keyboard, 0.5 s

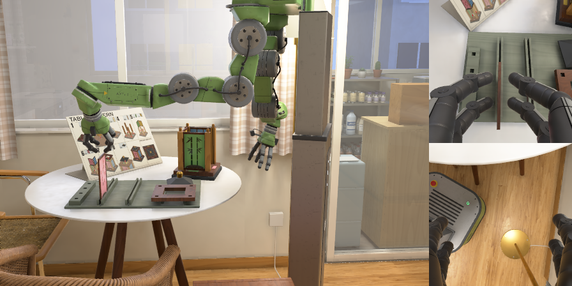R 201 527 2016, -34 94 -8, -23 0 97, 126, tips 18 -74 147, 18 74 147, -18 74 147, -18 -74 147. L -408 349 1580, -1 81 59, 100 0 1, 18, tips 19 17 146, 18 -17 147, -18 -17 147, -18 18 147. Base. Camera 1295, 0 21 98, 100 0 0

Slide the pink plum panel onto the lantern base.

L> a1 f14 w1
